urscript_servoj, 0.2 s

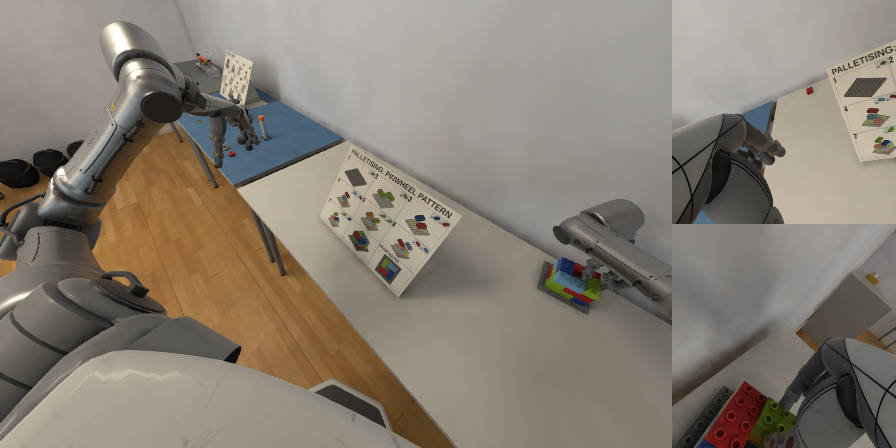R joints 56 48 -64 61 48 -98 129, 704 -516 72, -1 0 -100, -25 -97 0, 13, tips 15 31 134, 16 71 135, 7 48 68, -11 47 60. L joints 13 70 20 133 71 -99 38, 494 459 366, 0 0 -100, -100 0 0, 104, tips 9 10 133, 25 -112 135, 7 -113 135, -11 -113 131. Torso joints 729. Base. Camera 127 32 666, 61 27 -75, 40 -91 0
servoj([0.9704, 0.8319, -1.1127, 1.0687, 0.8448, -1.7167, 2.2522]) # right
rq_move(223) # right
set_thumb([0.015, 0.031, 0.134]) # right
set_index([0.016, 0.071, 0.135]) # right
set_middle([0.007, 0.048, 0.068]) # right
set_ring([-0.011, 0.047, 0.060]) # right
servoj([0.2221, 1.2192, 0.3458, 2.3299, 1.2350, -1.7272, 0.6554]) # left
rq_move(0) # left
set_thumb([0.009, 0.010, 0.133]) # left
set_index([0.025, -0.112, 0.135]) # left
set_middle([0.007, -0.113, 0.135]) # left
set_ring([-0.011, -0.113, 0.131]) # left
set_torso([0.729])
set_base([0.000, 0.000, 0.0000])

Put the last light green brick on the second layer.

servoj([0.9690, 0.8254, -1.1152, 1.0563, 0.8424, -1.7082, 2.2503]) # right
rq_move(255) # right
set_thumb([0.017, 0.068, 0.118]) # right
set_index([0.023, 0.036, 0.119]) # right
set_ring([-0.011, 0.046, 0.061]) # right
servoj([0.2234, 1.2195, 0.3436, 2.3291, 1.2345, -1.7269, 0.6558]) # left
